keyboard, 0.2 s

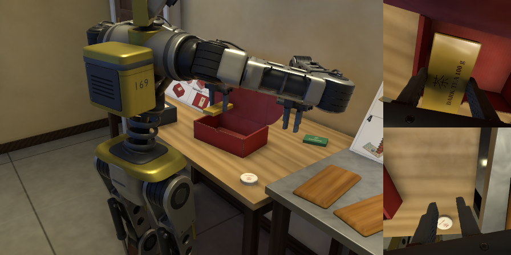R 328 503 1081, -7 99 -8, 72 0 -70, 29. L 103 527 1338, 0 100 0, 72 0 -69, 57. Base. Camera 1461, -1 42 91, 100 1 0

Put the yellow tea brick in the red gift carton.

L> a2 f36 w2 q1 x10
